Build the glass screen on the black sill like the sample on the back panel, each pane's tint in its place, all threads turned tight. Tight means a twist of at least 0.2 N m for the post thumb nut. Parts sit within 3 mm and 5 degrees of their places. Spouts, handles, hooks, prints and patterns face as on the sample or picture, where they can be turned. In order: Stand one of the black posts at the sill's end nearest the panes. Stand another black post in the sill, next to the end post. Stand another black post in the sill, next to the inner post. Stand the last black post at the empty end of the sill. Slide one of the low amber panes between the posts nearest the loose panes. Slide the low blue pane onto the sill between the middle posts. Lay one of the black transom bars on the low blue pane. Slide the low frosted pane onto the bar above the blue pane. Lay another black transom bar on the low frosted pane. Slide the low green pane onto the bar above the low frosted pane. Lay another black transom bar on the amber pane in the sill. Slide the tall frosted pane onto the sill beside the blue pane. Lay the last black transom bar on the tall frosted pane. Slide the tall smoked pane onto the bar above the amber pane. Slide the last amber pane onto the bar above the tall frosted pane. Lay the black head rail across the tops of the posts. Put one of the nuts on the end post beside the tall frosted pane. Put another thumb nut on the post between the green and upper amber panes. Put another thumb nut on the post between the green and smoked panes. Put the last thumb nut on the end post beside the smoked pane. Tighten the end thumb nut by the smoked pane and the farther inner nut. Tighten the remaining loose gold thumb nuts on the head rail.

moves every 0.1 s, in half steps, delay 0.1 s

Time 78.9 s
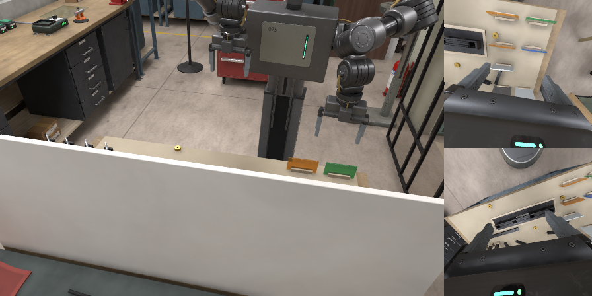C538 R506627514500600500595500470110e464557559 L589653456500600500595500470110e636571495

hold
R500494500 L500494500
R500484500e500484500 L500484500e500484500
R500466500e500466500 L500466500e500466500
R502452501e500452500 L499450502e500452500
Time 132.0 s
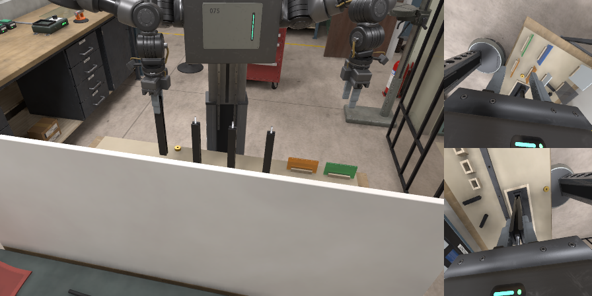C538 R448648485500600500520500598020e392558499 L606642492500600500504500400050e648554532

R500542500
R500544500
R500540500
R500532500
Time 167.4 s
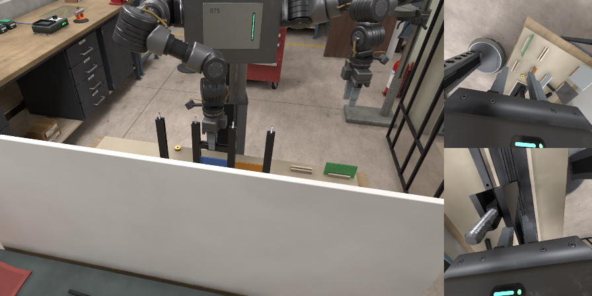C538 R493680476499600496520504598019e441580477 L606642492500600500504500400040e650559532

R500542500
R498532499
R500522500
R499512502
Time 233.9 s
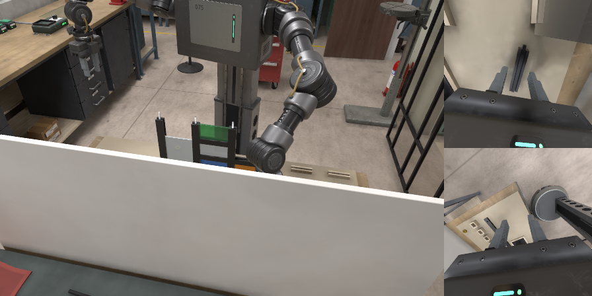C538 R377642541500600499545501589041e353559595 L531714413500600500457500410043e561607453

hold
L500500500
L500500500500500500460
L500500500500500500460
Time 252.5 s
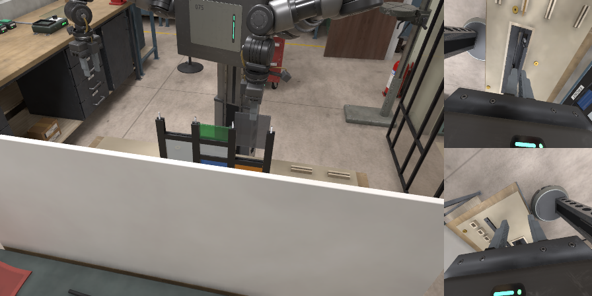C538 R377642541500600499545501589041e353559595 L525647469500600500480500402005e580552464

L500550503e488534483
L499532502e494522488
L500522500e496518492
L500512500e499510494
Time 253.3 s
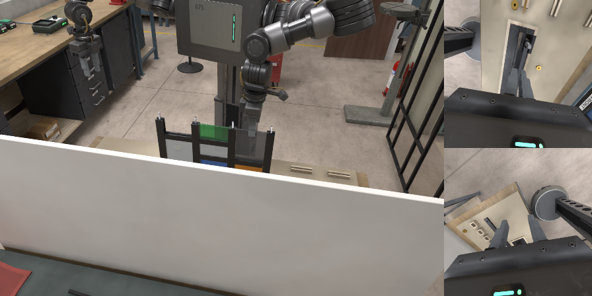C538 R377642541500600499545501589041e353559595 L525660470500600500480500402005e577560460

hold
hold
hold
hold
hold
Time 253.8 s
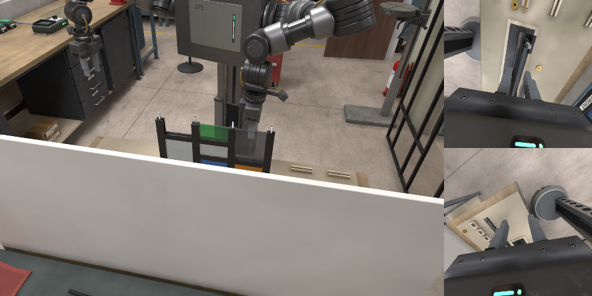C538 R377642541500600500545501589041e353559595 L525660469500600500480500402024e577561460

L502496501
L502484501
L503464500
L508438499
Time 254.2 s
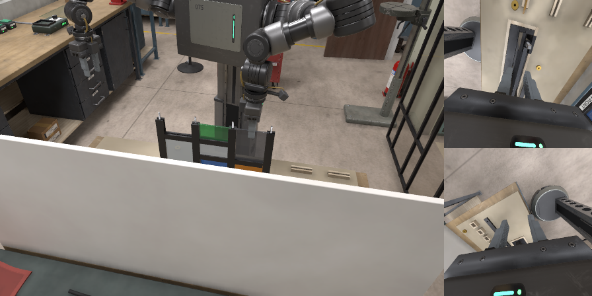C538 R377642541500600499545501589041e353559595 L525659470500600500480500402024e577560460

L524422498500500500511
L556430493e579462542
L590452489e604486546
L611476485e620512548
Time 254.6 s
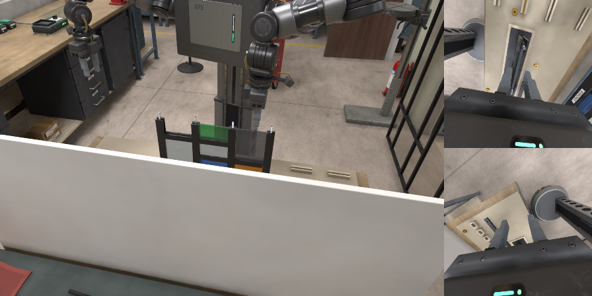C538 R377642541500600499545500590041e353559595 L529647469500600499480499402029e586553465

L616496484e618532547
L606528484e603552537
L592558486e582564526
L571584490
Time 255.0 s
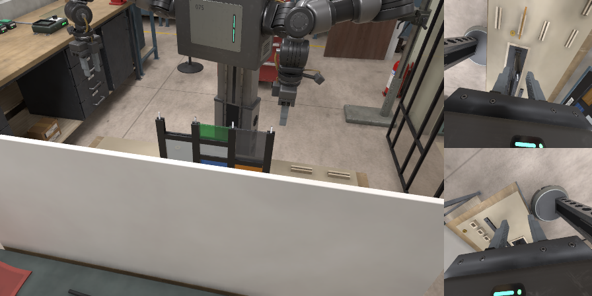C538 R377642541500600499545501590041e353559595 L550645466499600500480500402035e608558474

L557598491
L546606493
L542610492e526582500
L541610494500500500500e528586504
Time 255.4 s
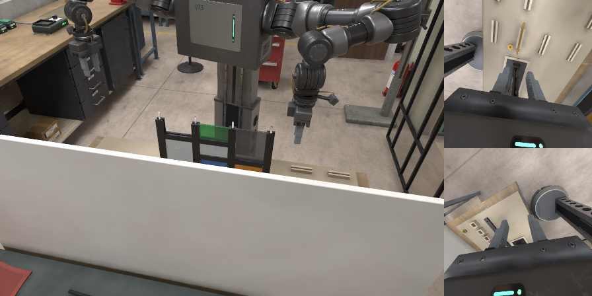C538 R377642541500600499545501589041e353559595 L562663464500600500480500402035e617571476

L539608495e528588509
L536604495e523578510
L532594497e515564509
Re500502500 L525572497e511548509
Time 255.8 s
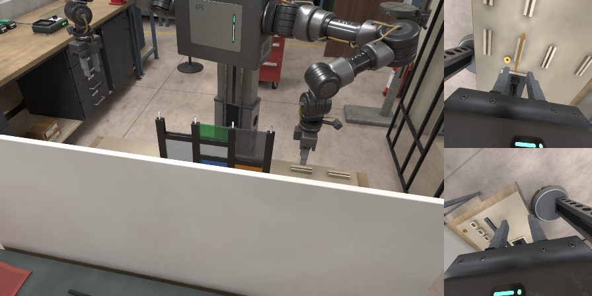C538 R377642541500600499545501589041e353559595 L569684463500600501480501402035e622587477

L517548498e510534510
L508524499e505520506
L503510500
hold
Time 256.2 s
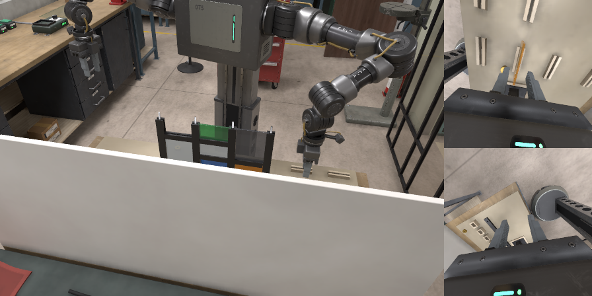C538 R377642541500600499545501590041e353559595 L573695463500600500480500402035e623595478

hold
hold
hold
L500514500
L498530499
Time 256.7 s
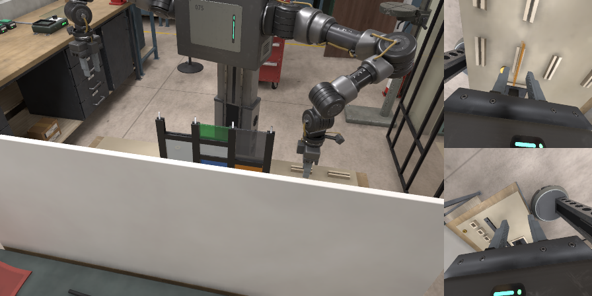C538 R377642541500600499545501589041e353559595 L573695462500600500480500402035e623595478

L497544500
L498548499
L500544500
L502532501
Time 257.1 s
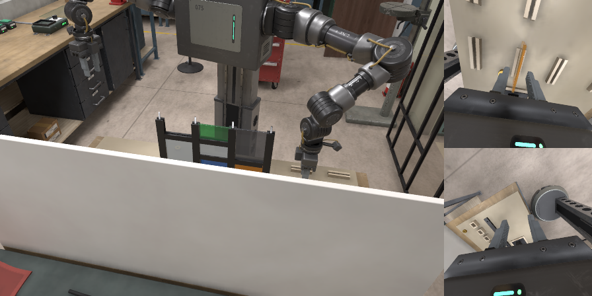C538 R377642541500600499545501589041e353559595 L573703462500600500480500402035e621598476

L502518501
hold
hold
L499498502500500500464
hold
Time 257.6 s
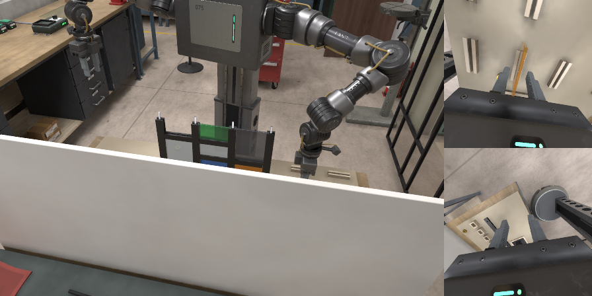C538 R377642541500600499545501589041e353559595 L573706462500600500480500402035e620600475

hold
L500500500
hold
hold
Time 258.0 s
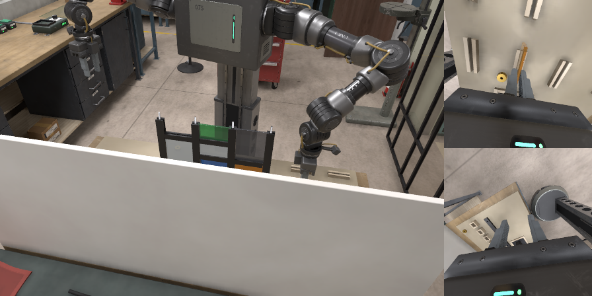C538 R377642541500600499545501589041e353559595 L573706463500600500480500402005e620600475

hold
L500494500
L500486500
L500476500
L500466500
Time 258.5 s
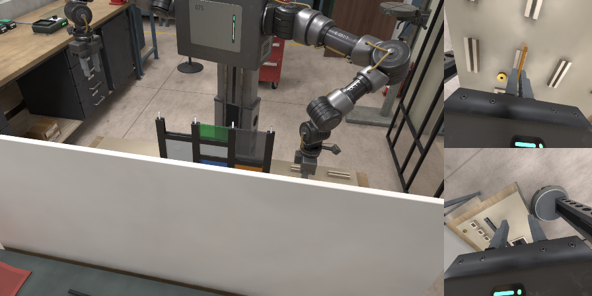C538 R377642541500600500545501589041e353559595 L573705462500600500480500402005e620599476

L500454500
L498440499
L496420502
Re500498500 L491400505e511460511
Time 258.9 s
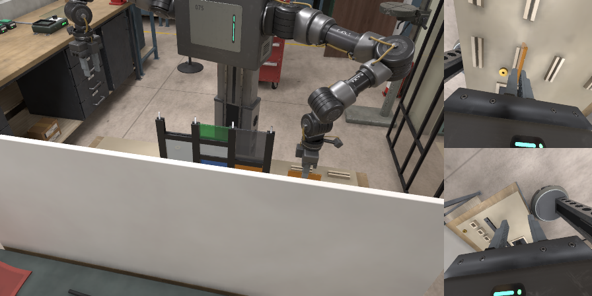C538 R377642541500600500545501589041e353559595 L573697462500600500480500402005e623596478

L483384509
L477378510
L474376510e496440499
L474378510e487422497
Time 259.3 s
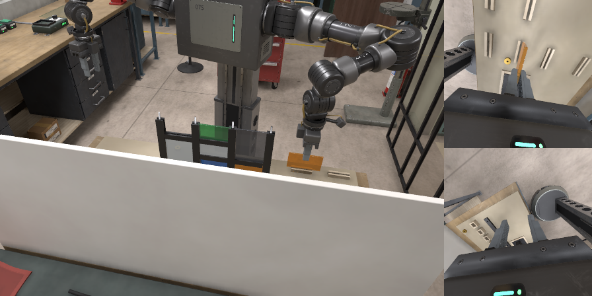C538 R377642541500600500545501589041e353559595 L570677464500600500480500402005e625589480

L471376511e481408498
L469378514e476404502
L458384518e466398501
L443394524e454394500
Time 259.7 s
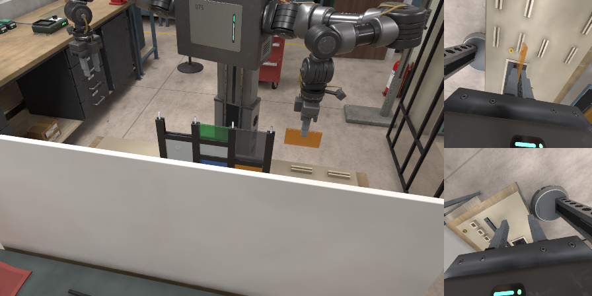C538 R377642541500600500545501589041e353559595 L565653466500600500480500402005e622573480

L424412532e435400490
L406434539e418408479
L392460545e399422470
L385482547e383434465
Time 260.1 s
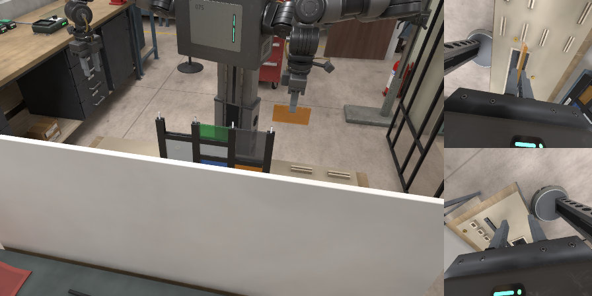C538 R377642541500600499545501589041e353559595 L552636471500600499480500402005e611554478

L379494545e370446462
L376498538e365456465
L375500530e363474467
L372500524e364486473
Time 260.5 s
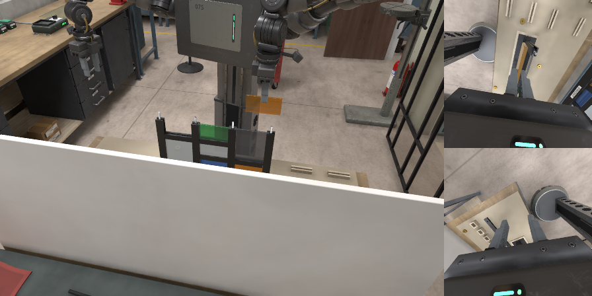C538 R377642541500600499545501590041e353559595 L530634479501600500480500402005e588543471

L371500519e365492481
L371502513e367492492
L373500507
L372500504
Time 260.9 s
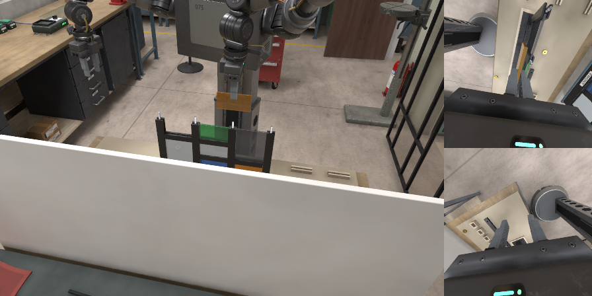C538 R377642541500600500545501589041e353559595 L507634483501600500480500402005e562540468

L373500500
L376500497
L378500494e390506524
L387500495e401504529
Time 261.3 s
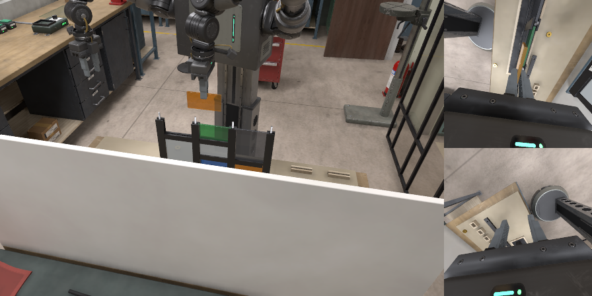C538 R377642541500600499545501589041e353559595 L483634483501600500480500402005e539541469

L411500497
L440500499
L471498498
L491500498
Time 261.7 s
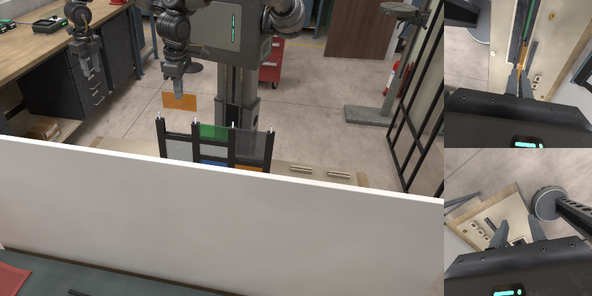C538 R377642541500600499545501589041e353559595 L465634482500600500480500402005e524542474

hold
hold
hold
L497510500
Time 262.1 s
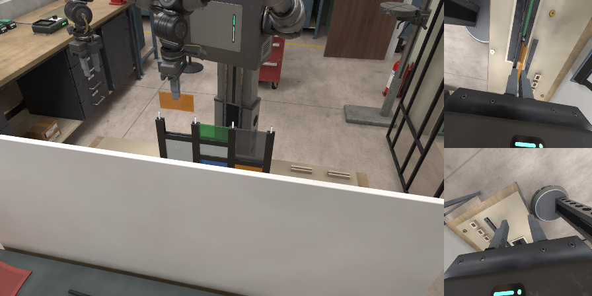C538 R377642541500600500545501590041e353559595 L464634482500600500480500402005e522543475

L497524500
L500542500
L500550500
L500546500
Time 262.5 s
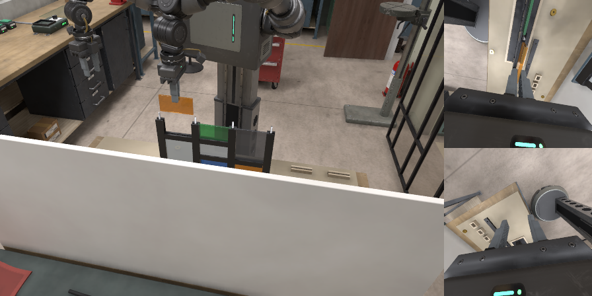C538 R377642541500600499545501589041e353559595 L463638482500600500480500402005e521545473

L500536500
L502530501
L502524501
L502516501
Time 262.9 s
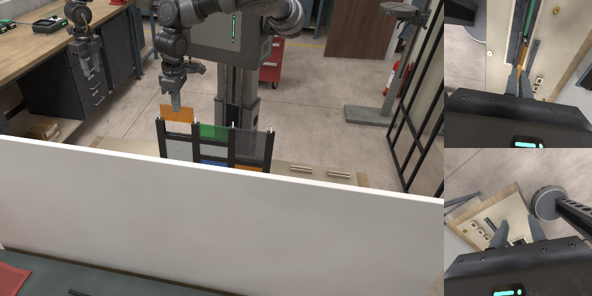C538 R377642541500600499545501589041e353559595 L463646482500600500480500402005e519551471

hold
hold
hold
L500512500
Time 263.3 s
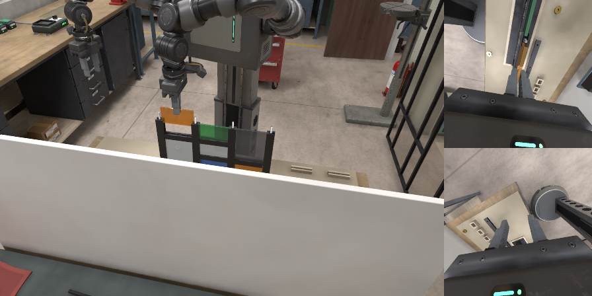C538 R377642541500600499545501589041e353559595 L463648482500600500480500402005e519552470

L500526500
L500542500e487524495
L500546500e487526495
L500542500
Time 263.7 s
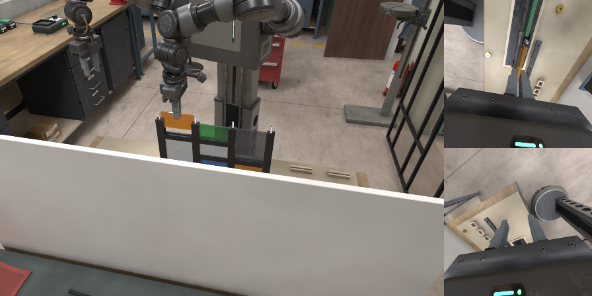C538 R377642541500600499545501589041e353559595 L463653482500600500480500402005e518555470

L500530500
L500520500
L502516501
hold
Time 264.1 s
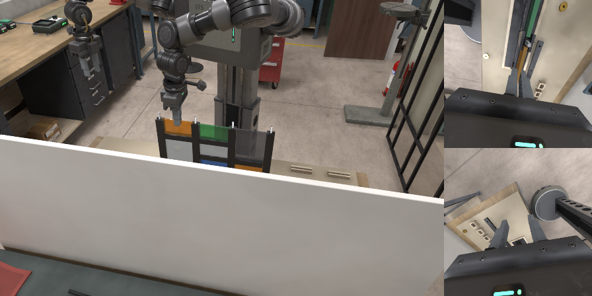C538 R377642541500600499545501589041e353559595 L463659482500600500480500402005e516559469

hold
hold
L500502500500500500520
hold
hold
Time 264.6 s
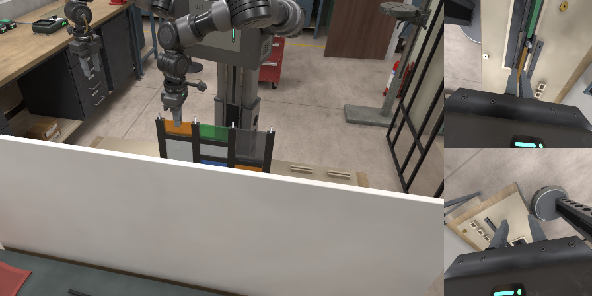C538 R377642541500600499545501589041e353559595 L463660482500600500480500402005e516560468

hold
L500498500
L500482500
L503462500500500500515
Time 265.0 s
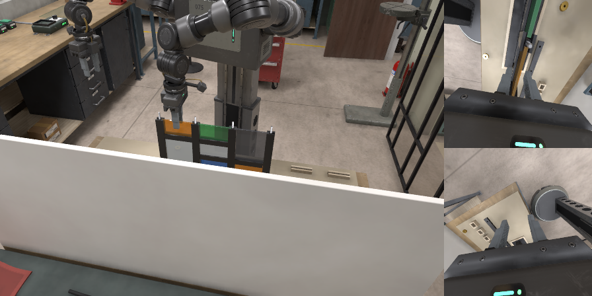C538 R377642541500600500545501589041e353559595 L463660482500600500480500402025e516560468

L514434495
L532420492500502500500
L565434482500506500500e575444495
L597460474500510500500
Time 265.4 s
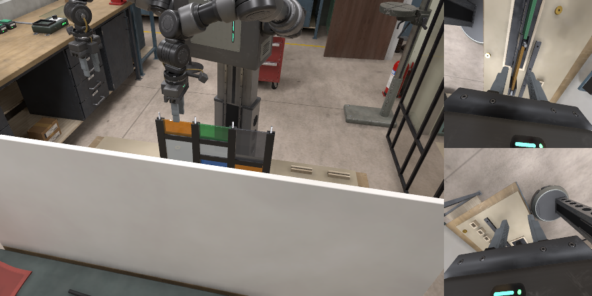C538 R377642541500600499545501589041e353559595 L465650481500600500480500402040e521553469

L617484467500510500500
L622492464500510500500
L622496464501510498500e616490481
L618496465501510498500
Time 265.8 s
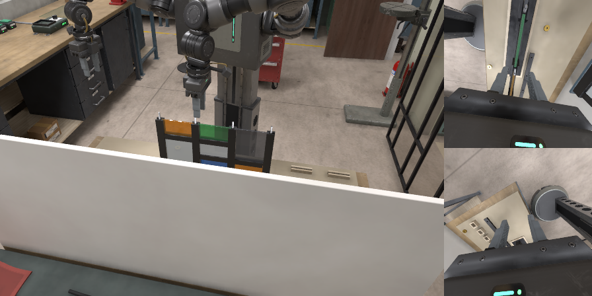C538 R377642541500600499545501589041e353559595 L485644476499600500474499404040e541548465

L617494467501510498500
L619494468498510499500
L620496467498510499500e619504509
L618496465500510500500e622508516
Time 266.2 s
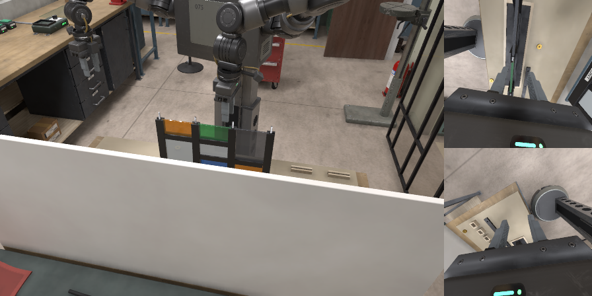C538 R377642541500600499545501589041e353559595 L508643469500600500467500406040e564548463

L618496465501510498500e620512522
L617496467501510498500e619518527
L611496468498510499500
L605496470498510499500
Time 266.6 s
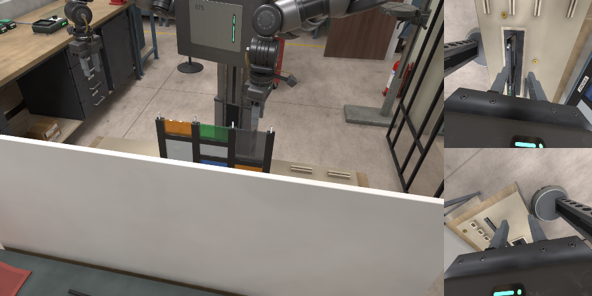C538 R377642541500600500545501590041e353559595 L530643463500600500461500408040e587550467

L582496476
L556498483501504498500
L527498491
hold
